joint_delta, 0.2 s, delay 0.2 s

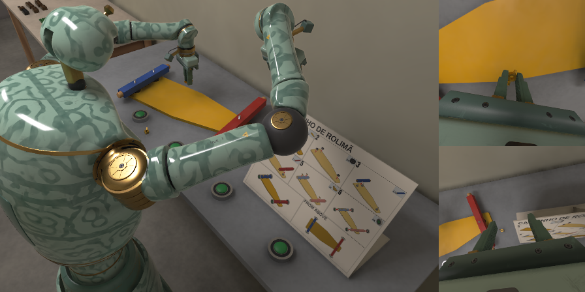R joints 122 36 -83 88 -132 112 13, 614 -196 1141, 46 2 -89, 3 -100 0, 63. L joints 103 40 -98 68 -118 102 165, 616 307 899, 0 0 -100, 20 98 0, 16. Torso joints 252. Base. Camera -83 -714 1648, 48 57 -67, 76 -64 1

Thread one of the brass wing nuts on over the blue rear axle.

R501499499501499501501500 L500501500502500500501484 B527554567
